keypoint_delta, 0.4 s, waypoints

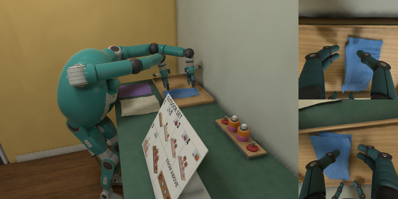R 81 614 1466, 15 99 2, -13 0 99, 44, tips 0 -30 145, 12 31 146, -12 30 146. L 268 611 1482, 8 100 -1, 14 -2 -99, 43, tips 0 30 145, 12 -30 147, -12 -30 147. Base. Camera 667, -4 43 90, 100 9 0

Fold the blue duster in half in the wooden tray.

R500524502498500508500500494t500506499i500496499m500495499 L500524501498501512500499493t500492499i500507499m500507499 B500500500
